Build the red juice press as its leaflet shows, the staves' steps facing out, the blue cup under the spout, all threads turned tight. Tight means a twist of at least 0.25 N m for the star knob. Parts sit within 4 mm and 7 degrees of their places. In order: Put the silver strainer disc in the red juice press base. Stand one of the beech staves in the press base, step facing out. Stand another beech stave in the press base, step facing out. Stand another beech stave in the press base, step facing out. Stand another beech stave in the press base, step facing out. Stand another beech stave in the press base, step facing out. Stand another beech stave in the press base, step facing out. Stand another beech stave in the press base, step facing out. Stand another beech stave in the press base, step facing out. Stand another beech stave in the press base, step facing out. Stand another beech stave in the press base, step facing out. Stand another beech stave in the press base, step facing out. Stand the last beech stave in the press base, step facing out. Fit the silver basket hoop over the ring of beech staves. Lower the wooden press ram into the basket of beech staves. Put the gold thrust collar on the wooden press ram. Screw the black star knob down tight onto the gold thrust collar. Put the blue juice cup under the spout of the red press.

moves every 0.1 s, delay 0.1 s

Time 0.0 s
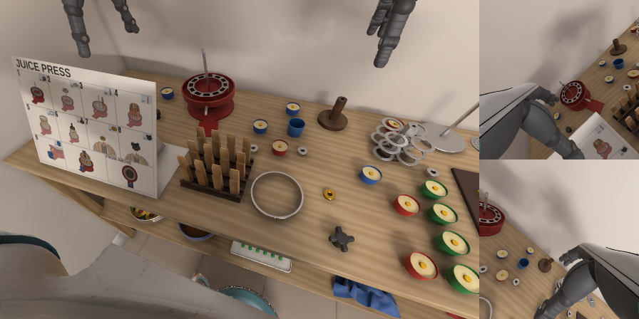C552 R554526328500600500535500594096t515488623i521606624m504606625e600501262 L443532347500600500465501406096t515512623i521394624m504394625e385527295 E521552

hold
R500500500500500501500
R497502500500500503500
R493504499499501508500e503502499
R488506498498502514500e505503498
R484507497497503519500e507505497
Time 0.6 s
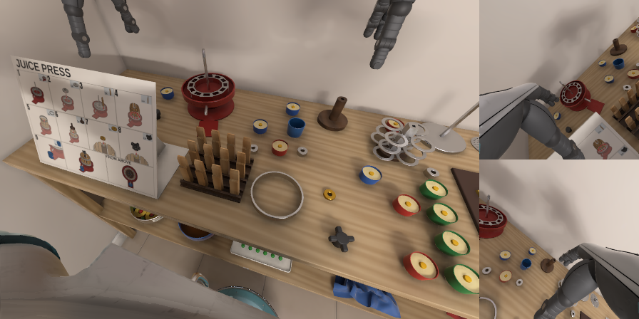C552 R553527328497600500535502594096t515488623i521606624m504606625e601502261 L443531347500600500465501406096t515512623i521394624m504394625e384527295 E521552

R479507496496504525500e510508496
R475504495494506531500e511508495
R471499493491509537500e513510494
R470494491488512541500e514511493
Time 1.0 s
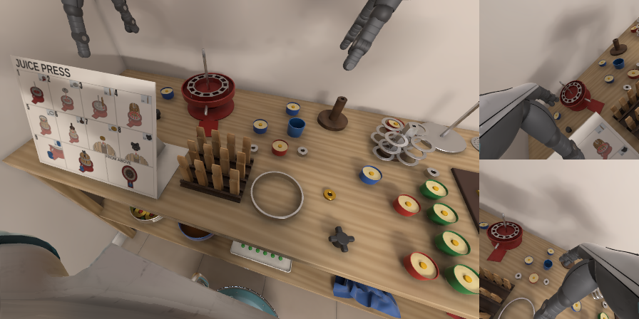C552 R544529326466594496537518591096t515488623i521606624m504606625e604504260 L443531347500600500465501406096t515512623i521394624m504394625e385527295 E521552

R471485492485515546500e516513491
R475476494480517550500e516515491
R482467497476520554500e517515489
R492459501471522556500e518516486
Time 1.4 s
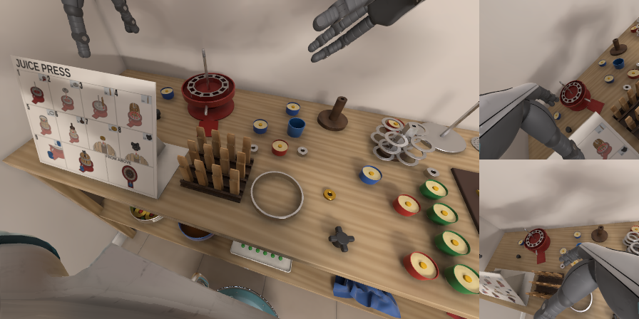C552 R528521323411546493527562573096t515488623i521606624m504606625e611510256 L443531347500600500465501406096t515512623i521394624m504394625e385527295 E521552

R505454507466523559500e518518486
R520453515461523561500e518518484
R536456521458522562500e517518483
R551465526455521563500e516517482
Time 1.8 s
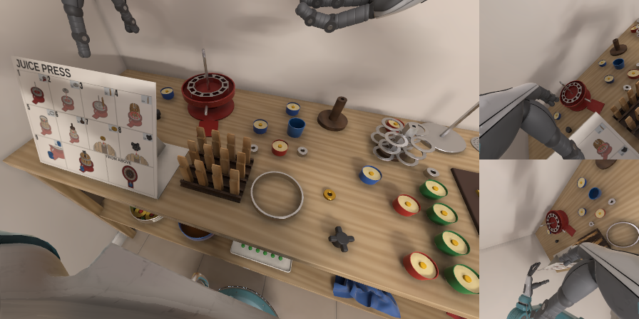C552 R529500327409467524475591532096t515488623i521606624m504606625e618517250 L443532347500600500465501406096t515512623i521394624m504394625e384527294 E521552

R563478531454520564500e515516481
R573493532453520565500
R578509529454519565500
R579524523457518564500
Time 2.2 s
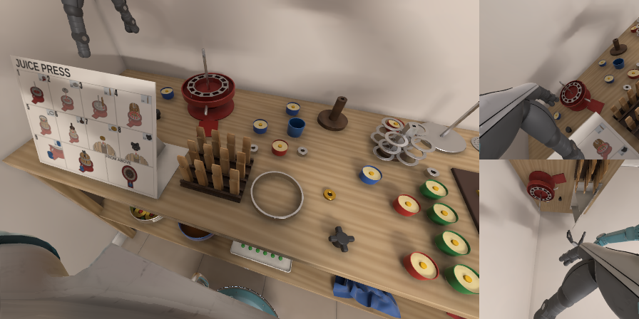C552 R557489341474445579409543500096t515488623i521606624m504606625e625523242 L443531347500600500465501406096t515512623i521394624m504394625e385527295 E521552

R576538517459517563500
R570548510462517561500
R561554502465518558500
R551557494468518554500
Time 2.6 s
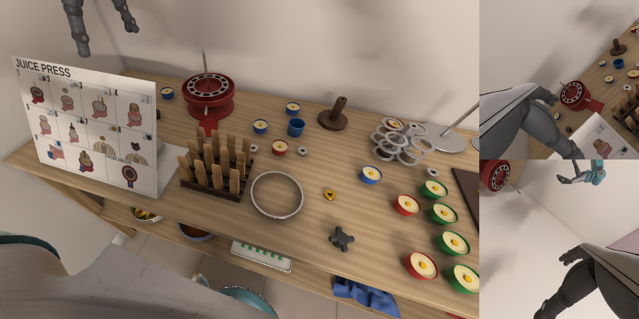C552 R591506350525504597412458525096t515488623i521606624m504606625e629529233 L443531347500600500465501406096t515512623i521394624m504394625e385527295 E521552

R542557487471518549500
R534554483474517543500e505505482
R525549481477516538500e504503484
R518543481480515532500e503502486
